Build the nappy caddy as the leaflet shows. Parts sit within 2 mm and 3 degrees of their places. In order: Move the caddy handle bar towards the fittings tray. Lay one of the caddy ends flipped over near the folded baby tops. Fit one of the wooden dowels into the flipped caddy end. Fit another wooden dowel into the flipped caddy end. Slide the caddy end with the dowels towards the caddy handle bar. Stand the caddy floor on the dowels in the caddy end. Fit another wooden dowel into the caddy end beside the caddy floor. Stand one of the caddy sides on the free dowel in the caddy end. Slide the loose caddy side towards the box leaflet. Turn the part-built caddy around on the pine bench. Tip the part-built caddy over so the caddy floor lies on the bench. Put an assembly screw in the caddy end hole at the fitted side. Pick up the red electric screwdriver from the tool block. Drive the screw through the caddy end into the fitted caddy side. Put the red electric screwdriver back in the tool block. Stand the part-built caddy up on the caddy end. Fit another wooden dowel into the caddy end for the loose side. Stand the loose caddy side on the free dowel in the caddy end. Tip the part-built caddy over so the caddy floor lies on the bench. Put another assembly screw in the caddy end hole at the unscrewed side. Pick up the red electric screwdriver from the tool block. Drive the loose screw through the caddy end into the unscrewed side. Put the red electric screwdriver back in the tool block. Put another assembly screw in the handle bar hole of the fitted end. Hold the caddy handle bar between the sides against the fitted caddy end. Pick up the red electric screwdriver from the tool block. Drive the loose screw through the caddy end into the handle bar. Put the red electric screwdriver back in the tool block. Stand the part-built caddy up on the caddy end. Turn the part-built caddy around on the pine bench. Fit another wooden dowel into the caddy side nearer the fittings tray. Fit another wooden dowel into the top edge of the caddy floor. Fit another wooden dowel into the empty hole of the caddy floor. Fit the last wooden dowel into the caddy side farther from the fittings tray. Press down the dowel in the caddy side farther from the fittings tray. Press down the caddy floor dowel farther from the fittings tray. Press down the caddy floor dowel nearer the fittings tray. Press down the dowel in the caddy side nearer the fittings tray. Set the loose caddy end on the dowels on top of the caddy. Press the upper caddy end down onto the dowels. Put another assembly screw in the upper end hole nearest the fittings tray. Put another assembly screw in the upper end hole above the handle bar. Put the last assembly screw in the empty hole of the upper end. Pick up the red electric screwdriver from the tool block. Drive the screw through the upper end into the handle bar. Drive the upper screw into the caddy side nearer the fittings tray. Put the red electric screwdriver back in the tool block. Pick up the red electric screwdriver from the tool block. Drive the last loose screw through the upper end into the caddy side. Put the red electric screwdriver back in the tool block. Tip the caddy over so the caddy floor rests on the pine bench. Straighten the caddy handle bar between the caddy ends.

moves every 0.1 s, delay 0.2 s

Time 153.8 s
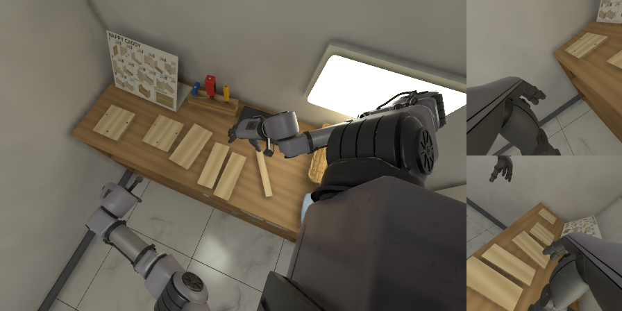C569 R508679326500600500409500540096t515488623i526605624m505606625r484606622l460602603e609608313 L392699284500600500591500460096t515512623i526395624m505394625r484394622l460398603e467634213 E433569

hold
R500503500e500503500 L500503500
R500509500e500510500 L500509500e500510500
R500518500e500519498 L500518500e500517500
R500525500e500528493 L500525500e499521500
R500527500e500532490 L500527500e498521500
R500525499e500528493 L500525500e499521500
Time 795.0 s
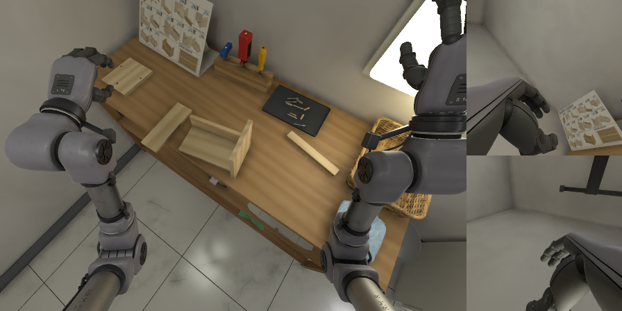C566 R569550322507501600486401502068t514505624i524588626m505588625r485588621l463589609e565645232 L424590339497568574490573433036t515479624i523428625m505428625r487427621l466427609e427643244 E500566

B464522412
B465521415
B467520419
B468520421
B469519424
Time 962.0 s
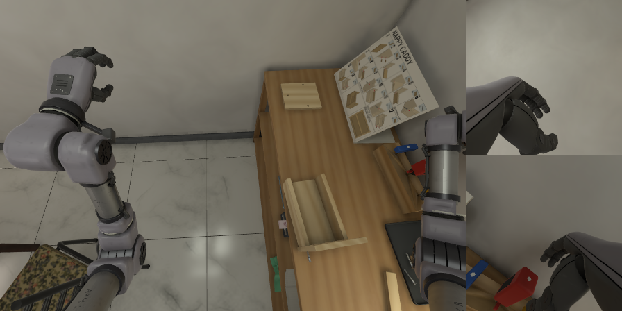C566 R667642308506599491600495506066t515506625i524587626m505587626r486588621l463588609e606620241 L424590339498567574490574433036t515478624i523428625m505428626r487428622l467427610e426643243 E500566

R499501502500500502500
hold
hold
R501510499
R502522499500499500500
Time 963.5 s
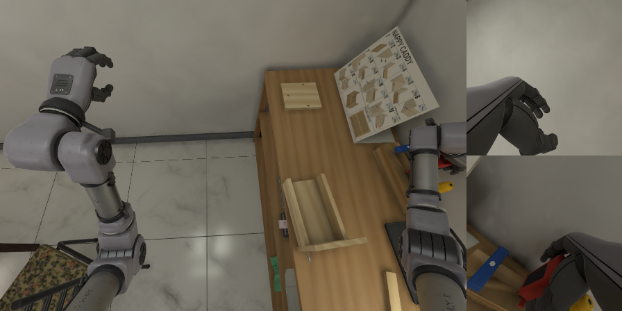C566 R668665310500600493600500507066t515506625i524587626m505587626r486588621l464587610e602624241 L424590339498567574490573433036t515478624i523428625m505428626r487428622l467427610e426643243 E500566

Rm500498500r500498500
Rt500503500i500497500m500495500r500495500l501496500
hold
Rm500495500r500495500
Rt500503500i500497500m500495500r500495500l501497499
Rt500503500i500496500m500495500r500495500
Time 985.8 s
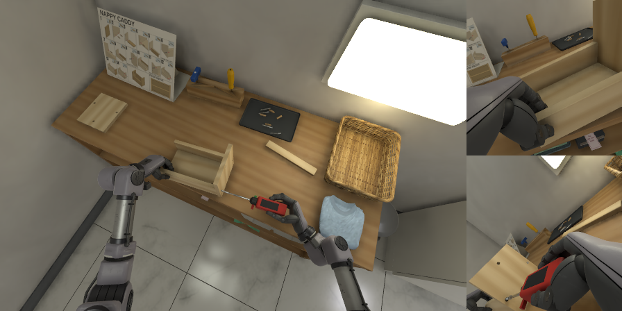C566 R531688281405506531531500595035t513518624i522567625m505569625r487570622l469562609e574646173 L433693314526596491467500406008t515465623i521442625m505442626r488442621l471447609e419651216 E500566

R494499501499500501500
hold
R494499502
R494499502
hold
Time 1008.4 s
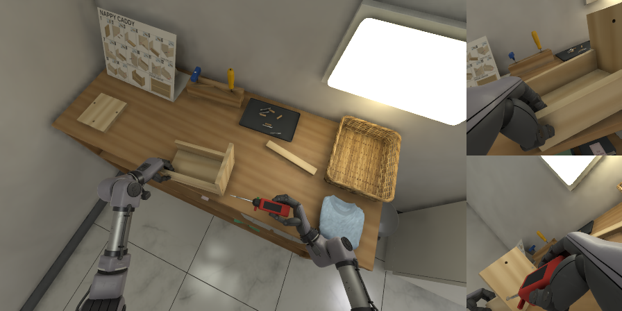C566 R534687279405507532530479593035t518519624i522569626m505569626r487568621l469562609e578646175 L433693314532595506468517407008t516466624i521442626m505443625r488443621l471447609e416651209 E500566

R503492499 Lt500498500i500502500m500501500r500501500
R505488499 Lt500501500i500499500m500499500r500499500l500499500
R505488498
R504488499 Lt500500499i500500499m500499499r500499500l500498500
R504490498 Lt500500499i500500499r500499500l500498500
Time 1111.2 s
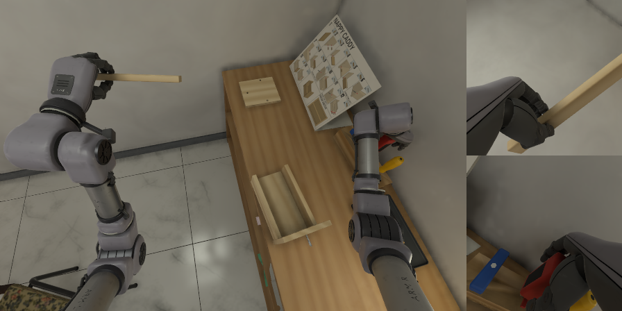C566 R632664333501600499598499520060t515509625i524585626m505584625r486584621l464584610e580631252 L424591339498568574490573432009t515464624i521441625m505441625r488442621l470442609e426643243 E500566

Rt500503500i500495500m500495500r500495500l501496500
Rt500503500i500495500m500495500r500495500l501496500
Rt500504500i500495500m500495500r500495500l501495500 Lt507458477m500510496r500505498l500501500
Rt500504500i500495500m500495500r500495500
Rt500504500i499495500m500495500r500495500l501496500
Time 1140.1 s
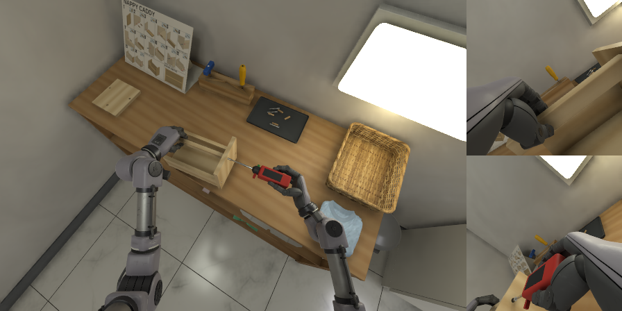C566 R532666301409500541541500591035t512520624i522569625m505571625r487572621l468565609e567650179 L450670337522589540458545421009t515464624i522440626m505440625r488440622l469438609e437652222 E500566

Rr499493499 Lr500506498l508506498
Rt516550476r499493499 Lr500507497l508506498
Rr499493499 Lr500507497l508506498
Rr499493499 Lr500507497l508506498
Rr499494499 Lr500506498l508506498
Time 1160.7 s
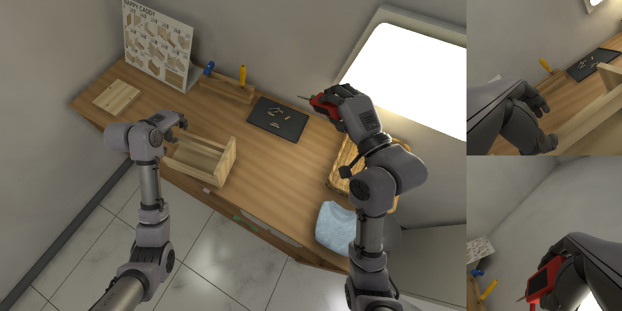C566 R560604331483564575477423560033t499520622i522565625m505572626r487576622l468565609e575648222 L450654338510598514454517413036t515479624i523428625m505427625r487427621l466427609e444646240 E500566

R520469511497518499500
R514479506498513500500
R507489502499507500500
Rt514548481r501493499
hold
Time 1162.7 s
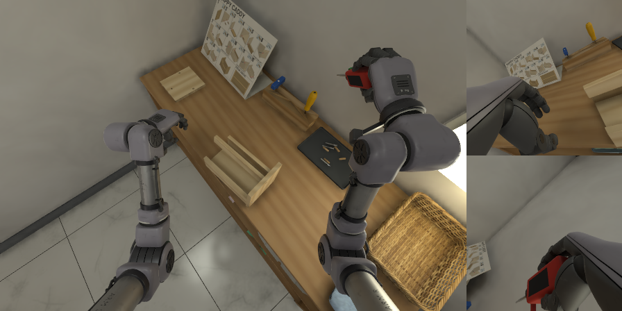C566 R570590336506567574492427567033t497520622i522565625m505572626r487577622l468565609e563643241 L450654337510598514454517413036t515479624i523428625m505427625r487427621l466427609e444646240 E500566

B526487575
B524489569
B521490561
Rt517547481m500482493 B518491553
B514493542
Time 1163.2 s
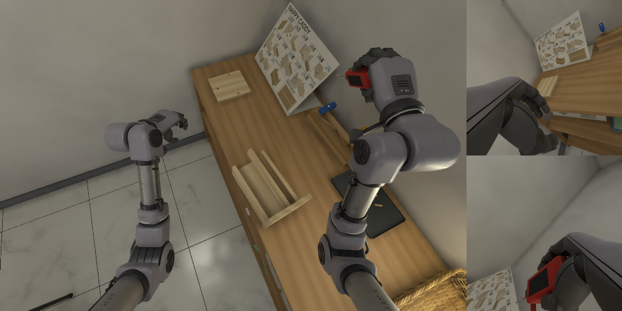C566 R570590336506567574492427568033t497520622i522565625m505572626r487577622l468565609e563643241 L450654337510598514454517413036t515479624i523428625m505427625r487427621l466427609e444646240 E500566

B510495530
B506497518
hold
hold
hold
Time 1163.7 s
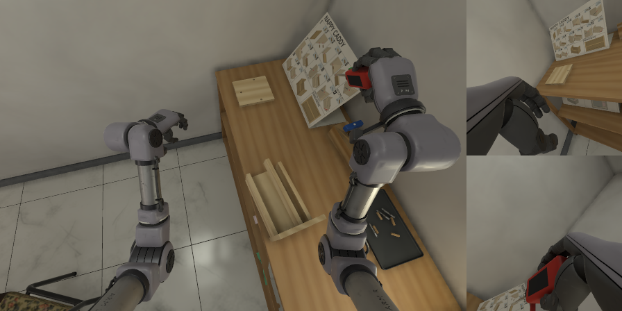C566 R570590336506567574492427567033t498520622i522565625m505572626r487576622l468565609e563643241 L450654338510598514454517413036t515479624i523428625m505427625r487427621l466427609e444646240 E500566

hold
hold
R508501501498507503500
R518504502496515507500
R526508504493523511500
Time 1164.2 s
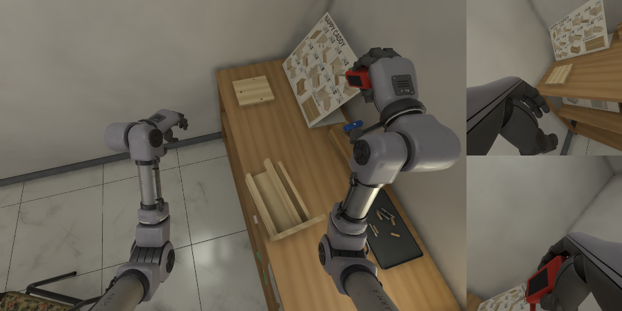C566 R571590336507568573495427568033t499520622i522565625m505572626r487576622l468565609e563643241 L450654337510598514454517413036t515479624i523428625m505427625r487427621l466427609e444646240 E500566

R529511504492526512500
R531514505492528513500
R531516504492528512500
R532518505491529513500
R533520505491529513500
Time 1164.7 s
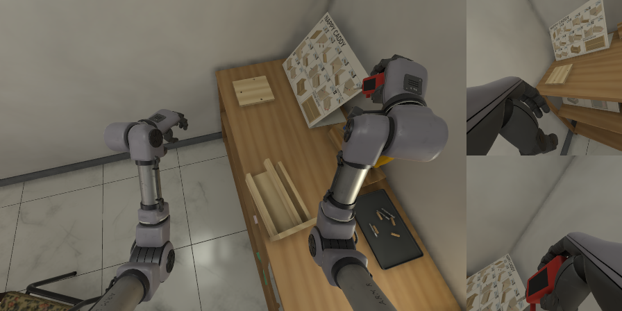C566 R586597337519579558540440569033t498520622i522565625m505572626r487576622l468565609e557640247 L450654337510598514454517413036t515479624i523428625m505427625r487427621l466427609e444646240 E500566

R533521505491529513500
R533523505491529513500
R533526505492529512500
R534529506492529512500
R534530505491528513500
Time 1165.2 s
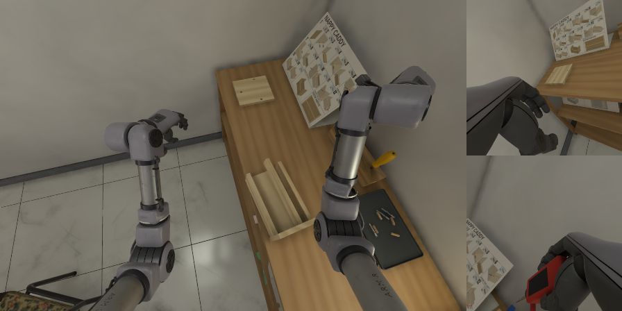C566 R603610338522591535581463545033t498520622i522565625m505572626r487576622l468565609e561634256 L450654338510598514454517413036t515479624i523428625m505427625r487427621l466427609e444646240 E500566

R533529505492526512500
R530528504493524511500
R527527503493523510500
R525526503493521510500
R524525504494519508500
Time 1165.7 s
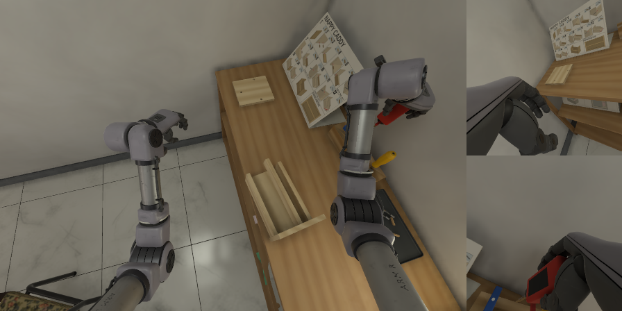C566 R619626340512598514599487506033t498520622i522565625m505572626r487577622l468565609e570624264 L450654337510598514454517413036t515479624i523428625m505427625r487427621l466427609e444646240 E500566

R519527503495515507500
R515528501497512505500
R508528500498507503500
R503525500
R500515501
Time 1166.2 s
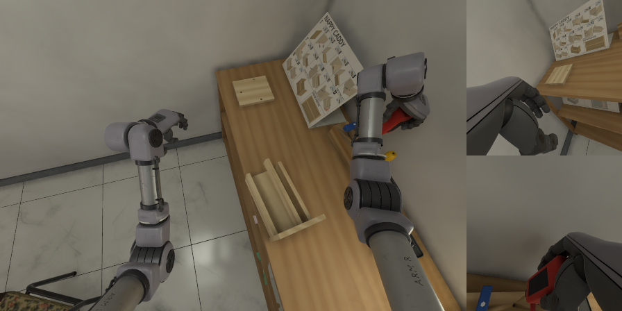C566 R627640340503600505598498482033t498520622i522565625m505572626r487577622l468565609e574616269 L450654338510598514454517413036t515479624i523428625m505427625r487427621l466427609e444646240 E500566

Rt515547482r501492498
hold
hold
hold
R500501499499499501500
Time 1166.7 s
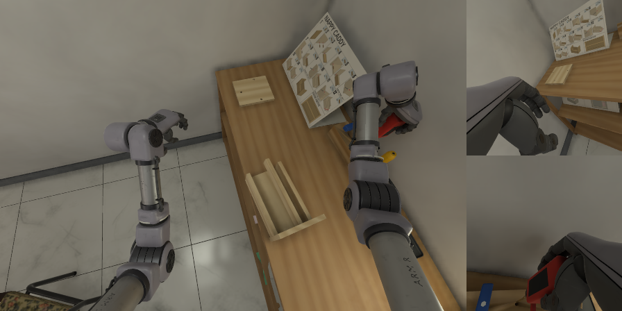C566 R627644340503600505598498482033t498520622i522565625m505572626r487577622l468565609e574617268 L450654338510598514454517413036t515479624i523428625m505427625r487427621l466427609e444646240 E500566

R500503499
R501505499499499500500
R501505500499498500500
R501504500
R501502500
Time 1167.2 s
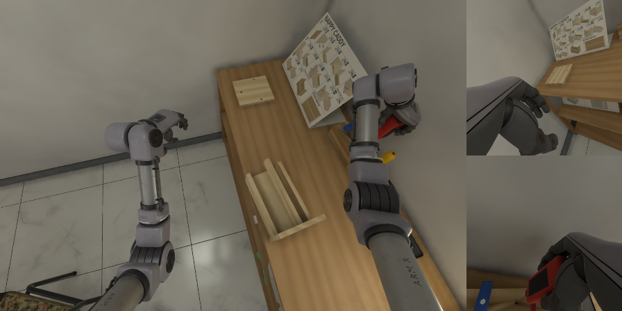C566 R627647340502600503599499484033t498520622i522565625m505572625r487577622l468565609e574618267 L450654337510598514454517413036t515479624i523428625m505427625r487427621l466427609e444646240 E500566

R500502500
R500503500
R500505500
R500505500
R500505500
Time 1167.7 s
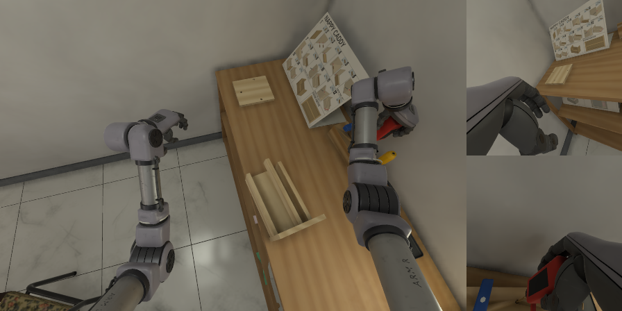C566 R627649340502600503599499484033t498520622i522565625m505572626r487577622l468565609e574618267 L450654338510598514454517413036t515479624i523428625m505427625r487427621l466427609e444646240 E500566

hold
hold
hold
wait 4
R501508500
R501518500
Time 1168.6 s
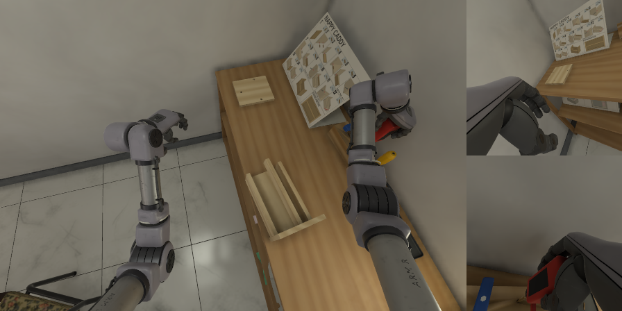C566 R627651340502600503599499484033t498520622i522565625m505572626r487577622l468565609e574619267 L450654338510598514454517413036t515479624i523428625m505427625r487427621l466427609e444646240 E500566

R500525500
R500525500
R500521501
R500516501
R500508500
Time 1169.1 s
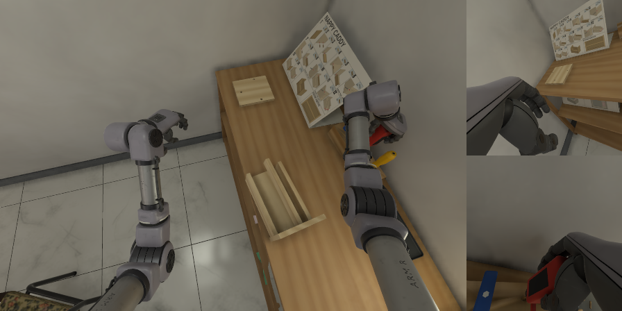C566 R628662340502600503599499484033t498520622i522565625m505572625r487577622l468565609e573620265 L450654337510598514454517413036t515479624i523428625m505427625r487427621l466427609e444646240 E500566

R500502500
hold
hold
R500500500t512537490i499483494m500486496r501495499
Rt504513499i500494499m500495499r500498500
Rt500499500i500501500m500501500r500501500
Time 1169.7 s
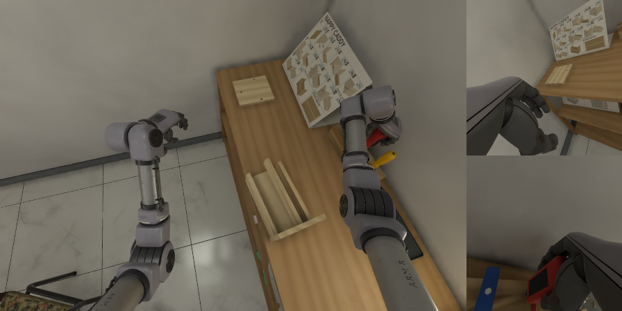C566 R627664340502600503599499484033t498520622i522565625m505572626r487577622l468565609e572621265 L450654338510598514454517413036t515479624i523428625m505427625r487427621l466427609e444646240 E500566

Rl500501500
Ri500501500m500501500r500501500l500502500
Rt500501500i500501500m500501500r500501500
Rt500498499i500503500m500503500r500503500l499504500
Rt506495500i501507500m500507499r499507500l498508500
Rt512494501i501510500m500509499r499509500l497512500
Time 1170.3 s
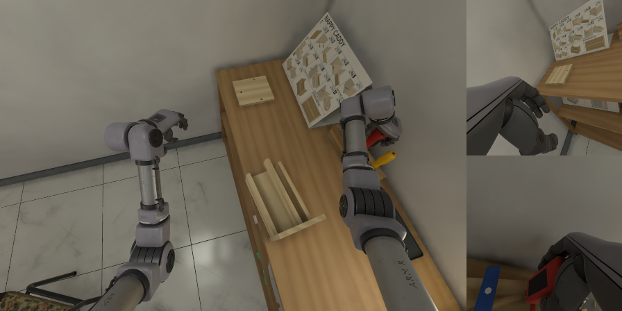C566 R627664340502600503599499484039t498517622i522567625m505575626r486578622l468566609e572621265 L450654338510598514454517413036t515479624i523428625m505427625r487427621l466427609e444646240 E500566

R500500500t513494502i501512500m500510499r499510500l497513500
Rt510494502i501512500m500510500r499511500l498511500
Rt506493501i501511500m500510500r499510500l498510500
Rm500506500
Rt502497500m500502500r500502500
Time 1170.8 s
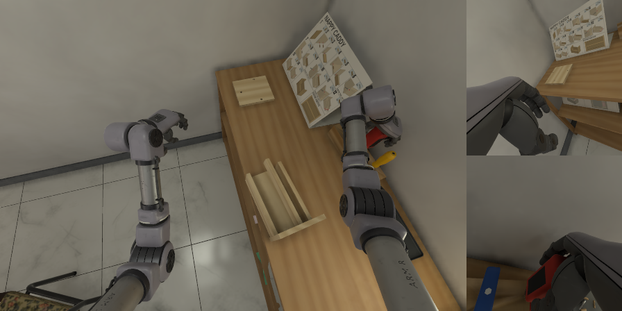C566 R627664340502600503599499484061t512509624i524583625m505588625r485592622l464583610e572621265 L450654338510598514454517413036t515479624i523428625m505427625r487427621l466427609e444646240 E500566

Rm500498500r500499500l500501500
Rt501500500m500497500r500497500
Rm500497500r500497500
Rr500497500
Rr500497500
R500497500r500497500
R500484500r500497500
R500469500r500497500
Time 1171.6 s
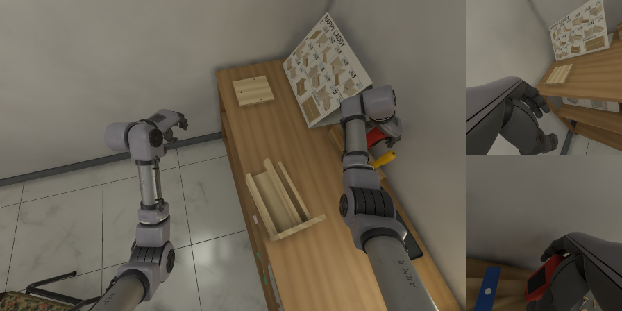C566 R627664340502600503599499484068t515505624i524588625m505589625r485592622l463588609e572621265 L450654338510598514454517413036t515479624i523428625m505427625r487427621l466427609e444646240 E500566

R501458501
R500456501
R500462500
R500474500
R500486500
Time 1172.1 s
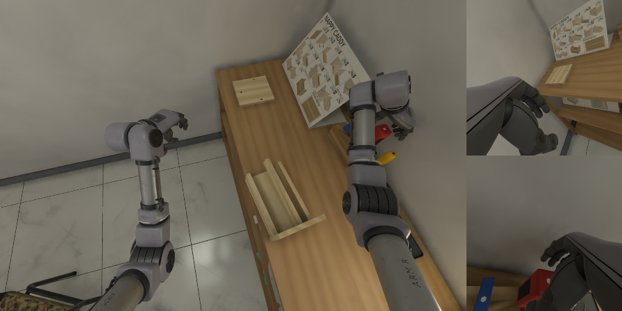C566 R627647340502600503599499484068t515505624i524588625m505589625r485589622l463588609e574617267 L450654338510598514454517413036t515479624i523428625m505427625r487427621l466427609e444646240 E500566

hold
hold
hold
hold
R492493508502493497500 L490502497499499499500
R482485515504486493500 L479504494498498498500
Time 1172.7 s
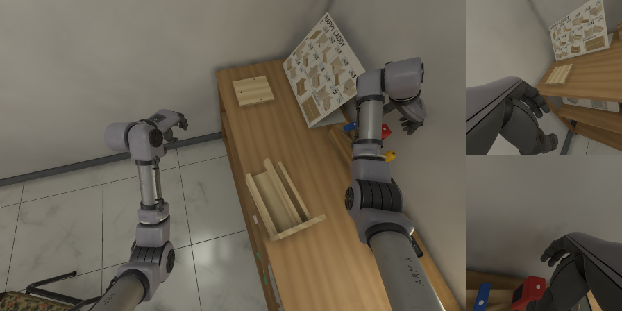C566 R627642340502600503599499484068t515505624i524588625m505589625r485589622l463588609e574616268 L450654338510598514454517413036t515479624i523428625m505427625r487427621l466427609e444646240 E500566

R472479519506479491500 L466507491497497498500
R468476519507476489500 L460507489497496497500
R468473516508474488500 L459508488496495497500
R467472513509473488500 L457508488496495497500
R468473509509474488500 L457508489496496497500
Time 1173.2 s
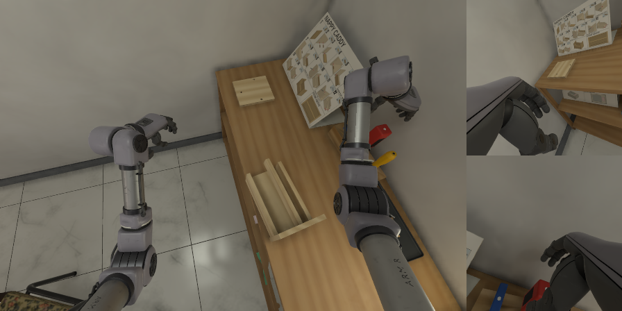C566 R617632348514598514598484514068t515505624i524588625m505589625r485589622l463588609e566623265 L437657334513599510459515410036t515479624i523428625m505427625r487427621l466427609e425647235 E500566

R468473506509474488500 L458509489497496497500
R468472502509473488500 L457509488496495497500
R469473498508474488500 L456509488496495496500
R470473494509474488500 L456509488496495496500
R469473491509473488500 L453509488496495497500
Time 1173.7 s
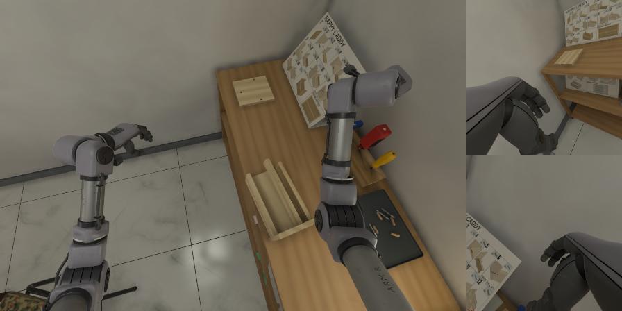C566 R601618353522590537576460552068t515505624i524588625m505589625r485589622l463588609e558633257 L415661328517598504468510406036t515479624i523428625m505427625r487427621l466427609e399641226 E500566

R469473487509473488500 L453509487496495497500
R470473485508474488500 L455510488496496497500
R470472481508473488500 L455509488496495497500
R470473478508474489500 L456509488496495497500
R473475476508476490500 L462507490497496497500
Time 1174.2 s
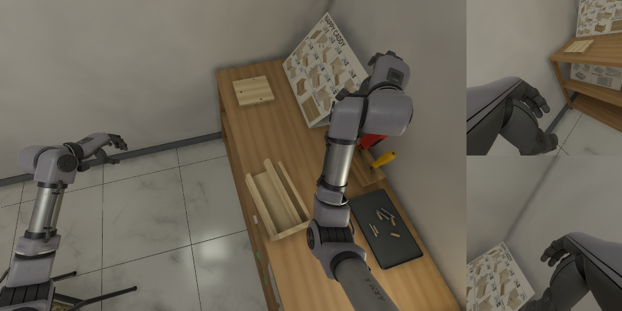C566 R585603348519578559534438571068t515505624i524588625m505589625r485589622l463588609e556640248 L391666322523597499476505403036t515479624i523428625m505427625r487427621l466427609e379628218 E500566

R476478477507478491500 L469506492498497498500
R481483480505482492500 L476505494498497498500
R486488484503487495500 L482504495498498499500
R493495491501493498500 L490502497
R498498497 L496500499
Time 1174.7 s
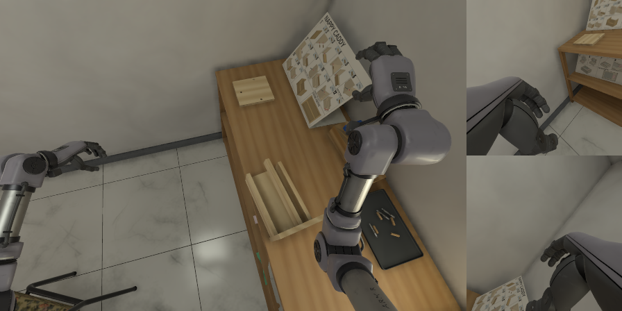C566 R572591337508568573496427568068t515505624i524588625m505589625r485589622l463588609e563643241 L375669318528596496482501402036t515479624i523428625m505427625r487427621l466427609e372620217 E500566

hold
hold
hold
hold
L501500500
